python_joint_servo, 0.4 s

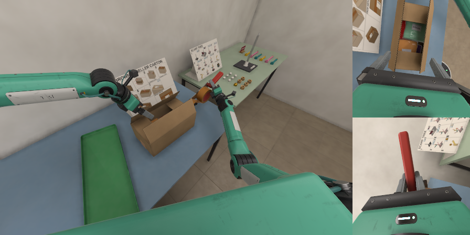R joints 29 14 8 62 124 -22 -49, 842 -407 180, 97 12 21, 24 -41 -88, 22. L joints 104 37 -107 113 -92 48 17, 570 47 280, 24 -44 -87, -87 -49 1, 110. Torso joints 670. Base. Head -11 49. Camera 133 -16 698, 64 -13 -75, -20 -98 0
right.servo_j([0.505, 0.237, 0.132, 1.089, 2.160, -0.380, -0.850])
right.gripper.move(0.022)
left.servo_j([1.807, 0.654, -1.876, 1.973, -1.602, 0.845, 0.290])
left.gripper.move(0.110)
torso.move(0.670)
base.move(0.000, 0.000, 0.000)
head.move(-0.200, 0.849)

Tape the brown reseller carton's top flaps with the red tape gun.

right.servo_j([0.502, 0.244, 0.124, 1.100, 2.159, -0.370, -0.831])
right.gripper.move(0.000)
left.servo_j([1.807, 0.657, -1.876, 1.979, -1.605, 0.845, 0.295])
base.move(0.000, 0.000, -0.001)
